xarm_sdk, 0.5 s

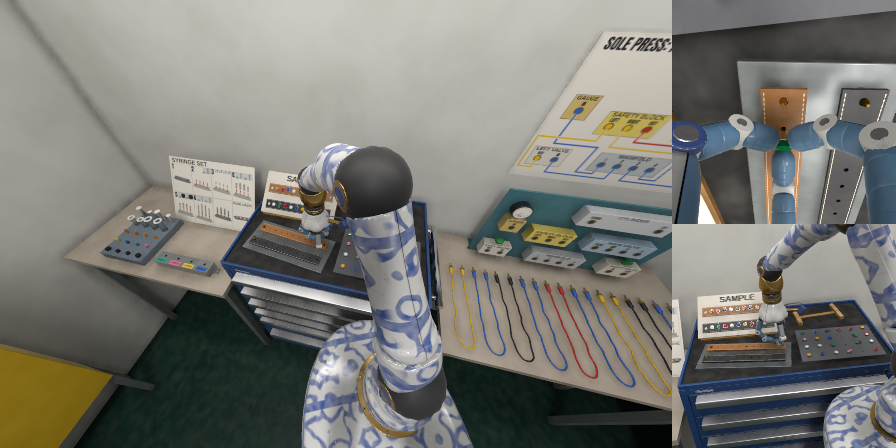R 496 119 999, 0 0 -100, -51 86 0, 10, tips 0 -13 132, 11 6 132, -12 6 133. Base. Camera 18 138 1605, 66 -11 -74, -17 -99 0
arm.set_servo_cartesian([496.4, 119.0, 999.4, 180.0, -0.1, -149.6])
arm.set_gripper_position(60)
arm.move_thumb(0.0, -13.3, 132.3)
arm.move_index(11.0, 5.8, 132.4)
arm.move_middle(-11.7, 6.1, 132.7)
base.move(0.0, 0.0, 0.0)

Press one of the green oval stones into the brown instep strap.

arm.set_servo_cartesian([496.8, 118.3, 989.8, 180.0, -0.1, -149.3])
arm.set_gripper_position(0)
arm.move_thumb(0.0, -10.9, 131.0)
arm.move_index(6.2, 4.6, 129.4)
arm.move_middle(-6.5, 3.4, 129.4)
base.move(0.1, -0.2, 0.0)
